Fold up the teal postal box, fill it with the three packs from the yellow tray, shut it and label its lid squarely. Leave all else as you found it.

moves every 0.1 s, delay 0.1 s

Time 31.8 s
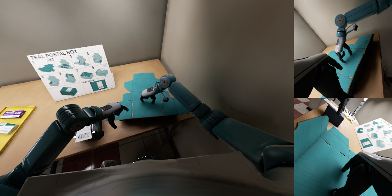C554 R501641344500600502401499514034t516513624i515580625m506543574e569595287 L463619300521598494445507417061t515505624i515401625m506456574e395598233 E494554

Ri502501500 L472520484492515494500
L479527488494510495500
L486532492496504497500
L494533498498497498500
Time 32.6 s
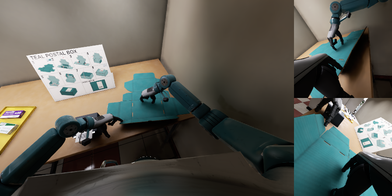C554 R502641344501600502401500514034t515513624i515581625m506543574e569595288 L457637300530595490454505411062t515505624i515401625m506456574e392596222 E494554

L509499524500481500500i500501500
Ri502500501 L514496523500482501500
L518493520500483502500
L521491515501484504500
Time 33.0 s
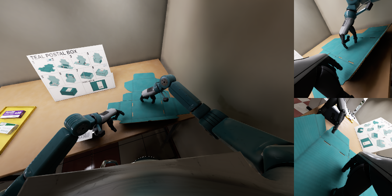C554 R501641344500600502401500514034t515513625i515581625m506543574e569595288 L462636308530595497475505403061t515505624i515402625m506456574e405605225 E494554

L523489510501485505500
R503522494 L525489506501486505500
L526491503501487505500
L527494500501488506500
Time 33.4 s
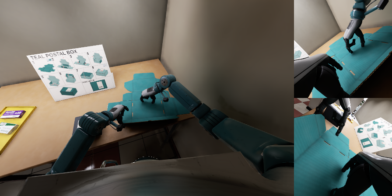C554 R501641344500600502401500514034t515513625i515580625m506543574e569595288 L472631311524597504496505400061t515505624i515402625m506456574e422611228 E494554

L527497499500489507500e536507507
L527500498500491507500e526504512
L524501499500493505500e517501514
L515501499500496503500e509500510
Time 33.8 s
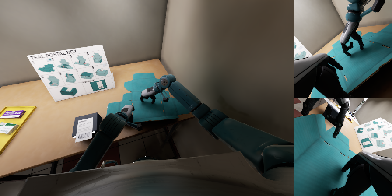C554 R501641344500600502401500514034t515513625i515580625m506543574e569595288 L483630310514599507509506401061t515505624i515402625m506456574e434613232 E494554

Rt502504500
hold
hold
Lt502485500i506506501
Lt504472501i507521503
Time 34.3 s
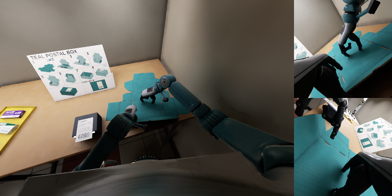C554 R501641344500600502401500514034t515513624i515580625m506543574e569595288 L485630309513599507510506401058t515502625i516403626m506456574e434613233 E494554

Lt504467501i506521502
Rt502505500i503500501 Lt503475501i502521500
Lt502477498i500513498
Lt502472494i499510498
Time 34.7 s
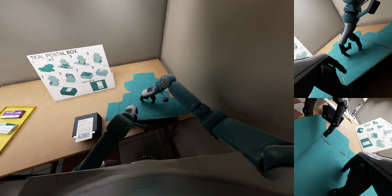C554 R501641344500600502401500514034t515513624i515580625m506543574e569595288 L485630309513599507510506401016t519472626i522426627m506456574e434613233 E494554

Lt502468490
Lt501471488
Lt499482491
Lt497496496
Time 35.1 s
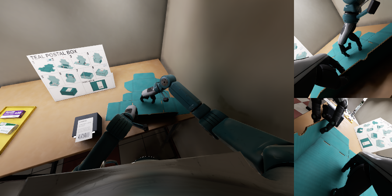C554 R501641345500600502401499514034t516513624i515580626m506543574e569595288 L485630309513599507510506401000t520447621i521432626m506456574e434613233 E494554

Lt495509500i500503499
Ri502500500 Lt494518502i501505498
Rt501505500 Lt498511502i500504498
Lt501499501i500499500
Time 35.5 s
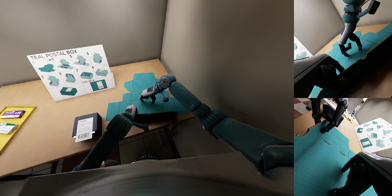C554 R501641344500600502401500514034t515513624i515581625m506543574e569595287 L484630309513599507510506401000t514460621i521436624m506456573e434613233 E494554

R503521494 Lt504488499i500495502
Lt503490499i500495502
Lt502495500i500496502
Lt501498500i500497501
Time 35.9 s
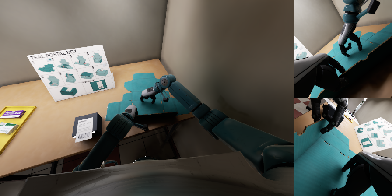C554 R502641344500600502401500514034t515513624i515581625m506543574e569595288 L484630309513599507510506401000t517452622i521430627m506456574e434613233 E494554

Ri502499501 Lt500517505i499487502
Lt499538506i497479501
Lt499552502i496475499
Lt500533500i496479496m500500501
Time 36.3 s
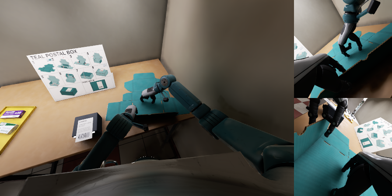C554 R501641344500600502401500514034t515513624i515581625m506543574e569595287 L484630309513599507510506401036t516484628i519410628m506456573e434613233 E494554

L497502501499499499500t499526496i497486496
Rt501505500 L493502500499499498500t499514496i498491497e490499499
L488503500499500498500t499511497e483498499
L486502501500501497500m500500502e481498497
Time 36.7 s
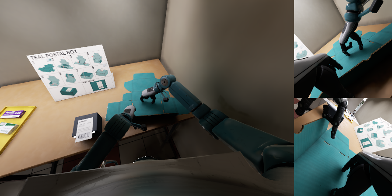C554 R501641344500600502401500514034t515513624i515581625m506543574e569595287 L482631309515599507511505401067t516509624i516398625m506456574e431613232 E494554

L486501501500502497500m500500501
L486501501500504498500i500497499m500501500
L485501501500506498500m500500499
L483500501500507499500
